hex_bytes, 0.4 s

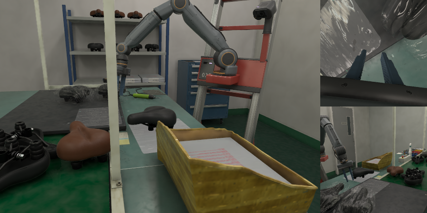R -255 301 1369, -12 97 -19, 51 22 83, 40. Camera 423, 0 27 96, 100 -1 0

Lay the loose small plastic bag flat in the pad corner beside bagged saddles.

7FE7F281B7C3808801FFF
